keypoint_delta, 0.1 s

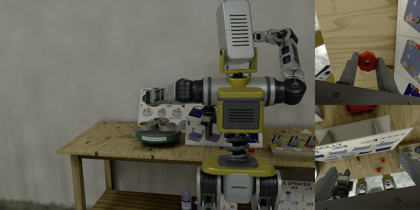R 449 212 1705, 0 100 1, 99 0 -17, 110. L 257 512 1548, -1 100 0, 49 0 87, 31. Base. Camera 594, -1 21 98, 100 3 0

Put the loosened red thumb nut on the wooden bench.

R500500500 L537521468489499472514499529
